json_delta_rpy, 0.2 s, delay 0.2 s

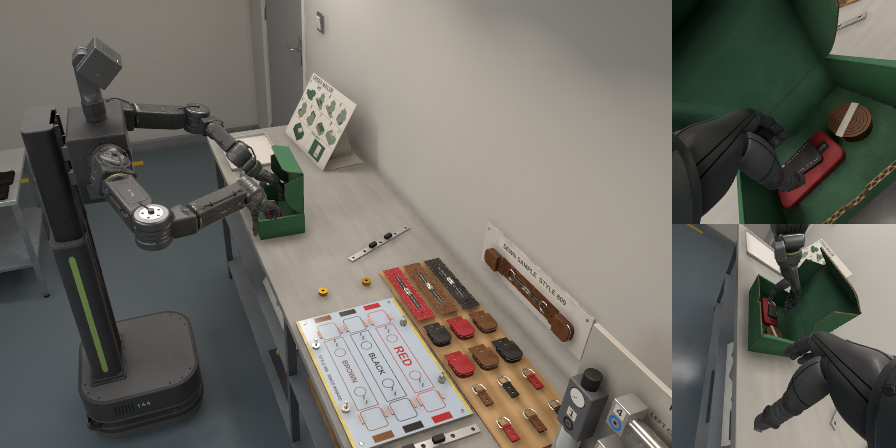R 479 -305 949, 0 0 -100, 60 80 0, 81, tips 13 -10 103, 18 89 104, 4 90 105, -11 90 102, -24 88 86. L 569 -58 887, 2 0 -100, -99 15 -2, 49, tips 12 -9 105, 18 -70 106, 3 -70 105, -11 -70 102, -24 -72 92. Base. Camera 188 -1796 1947, 28 78 -55, 94 -33 1

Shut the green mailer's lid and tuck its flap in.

{"right": {"position": {"x": -0.2, "y": 0.3, "z": 0.2}}, "left": {"position": {"x": -16.5, "y": 9.3, "z": 21.3}, "rotation": {"roll": 0.1, "pitch": -0.4, "yaw": -1.6}, "grip": 0.78, "thumb": {"thumb_x": 0.0, "thumb_y": 8.5, "thumb_z": 0.0}, "index": {"index_x": 0.0, "index_y": -7.3, "index_z": 0.0}, "middle": {"middle_x": 0.0, "middle_y": -7.3, "middle_z": 0.0}, "ring": {"ring_x": 0.0, "ring_y": -8.3, "ring_z": 0.0}, "little": {"little_x": -0.1, "little_y": -6.8, "little_z": -2.0}}}
